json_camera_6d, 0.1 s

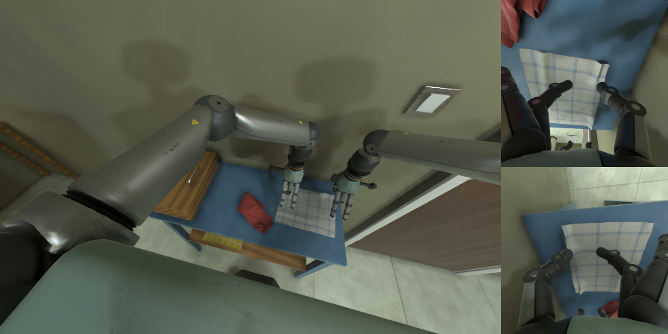R 368 121 720, 0 62 79, -24 77 -60, 36, tips 0 -27 145, 23 102 129, 0 26 146, -23 103 129. L 171 85 749, 1 62 79, 23 -77 60, 37, tips 0 28 145, 23 -103 129, 0 -26 147, -23 -103 129. Base. Camera 727, 0 -62 -79
{"right": {"position": [0.368, 0.121, 0.720], "rotation": [0.971, 0.188, -0.151, -0.241, 0.766, -0.596], "gripper": 0.036, "thumb": [0.000, -0.027, 0.145], "index": [0.023, 0.102, 0.129], "middle": [0.000, 0.026, 0.146], "ring": [-0.023, 0.103, 0.129]}, "left": {"position": [0.171, 0.085, 0.749], "rotation": [-0.973, -0.177, 0.147, 0.229, -0.765, 0.602], "gripper": 0.037, "thumb": [0.000, 0.028, 0.145], "index": [0.023, -0.103, 0.129], "middle": [0.000, -0.026, 0.147], "ring": [-0.023, -0.103, 0.129]}, "base": [0.000, 0.000, 0.000]}

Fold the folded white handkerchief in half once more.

{"right": {"position": [0.361, 0.136, 0.696], "rotation": [0.971, 0.188, -0.150, -0.241, 0.763, -0.600], "gripper": 0.036, "thumb": [0.000, -0.028, 0.145], "index": [0.023, 0.102, 0.129], "middle": [0.000, 0.026, 0.147], "ring": [-0.023, 0.102, 0.130]}, "left": {"position": [0.161, 0.101, 0.725], "rotation": [-0.973, -0.177, 0.147, 0.230, -0.761, 0.606], "gripper": 0.037, "thumb": [0.000, 0.028, 0.145], "index": [0.023, -0.103, 0.129], "middle": [0.000, -0.026, 0.147], "ring": [-0.023, -0.103, 0.129]}, "base": [0.000, 0.000, 0.000]}
